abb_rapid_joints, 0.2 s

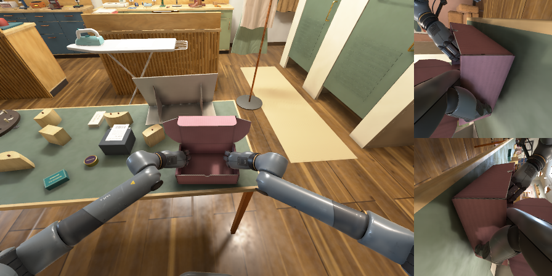R joints 23 53 -55 111 28 -26 -38, 578 -101 35, 73 -3 -68, 0 100 -5, 6, tips 19 41 123, 25 63 123, 6 64 123, -14 64 121. L joints 8 46 -37 114 32 -34 -53, 571 152 35, 73 11 -68, -10 99 5, 6, tips 21 -44 124, 25 -66 124, 6 -67 123, -14 -66 120. Torso joints 669. Base. Head 3 46. Camera 131 4 626, 70 3 -72, 5 -100 0
T_ROB_R: MoveAbsJ [23.2,52.7,-55.1,110.7,27.6,-26.4,-37.6], vmax, fine, tool0;
T_ROB_R: g_MoveTo 6.0;
T_ROB_R: Set_thumb [18.8,41.1,122.9];
T_ROB_R: Set_index [25.0,63.4,123.2];
T_ROB_R: Set_middle [5.6,63.8,122.6];
T_ROB_R: Set_ring [-14.1,63.6,120.8];
T_ROB_L: MoveAbsJ [7.7,45.8,-36.6,113.9,32.3,-34.4,-53.4], vmax, fine, tool0;
T_ROB_L: g_MoveTo 6.0;
T_ROB_L: Set_thumb [20.9,-44.0,123.9];
T_ROB_L: Set_index [25.3,-66.4,123.6];
T_ROB_L: Set_middle [5.6,-66.6,122.8];
T_ROB_L: Set_ring [-14.3,-65.8,120.0];
Set_torso [669.5];
Set_base [0.0,0.0,0.0];
Set_head [2.8,45.7];

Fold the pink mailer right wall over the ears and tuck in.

T_ROB_R: MoveAbsJ [23.1,52.7,-55.3,110.2,27.1,-24.9,-38.6], vmax, fine, tool0;
T_ROB_R: g_MoveTo 7.8;
T_ROB_R: Set_thumb [18.8,41.0,122.6];
T_ROB_R: Set_index [25.0,64.1,123.2];
T_ROB_R: Set_middle [5.6,64.7,122.4];
T_ROB_R: Set_ring [-14.1,66.1,120.8];
T_ROB_L: MoveAbsJ [6.7,45.3,-36.4,113.8,31.0,-33.0,-53.7], vmax, fine, tool0;
T_ROB_L: g_MoveTo 7.7;
T_ROB_L: Set_thumb [21.0,-43.0,123.3];
T_ROB_L: Set_index [25.3,-67.1,123.4];
T_ROB_L: Set_middle [5.6,-67.4,122.7];
T_ROB_L: Set_ring [-14.3,-66.7,119.9];
